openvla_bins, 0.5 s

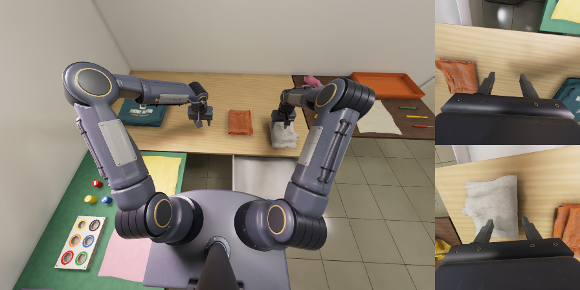R 356 -106 856, 12 50 86, -99 1 13, 63. L -77 -112 768, 1 37 93, -100 -4 2, 54. Base. Head 3 60. Camera 1545, 0 -49 -87

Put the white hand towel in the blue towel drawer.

129 143 159 128 128 128 146 128 128 128 128 128 128 126 128 128 128 128 128
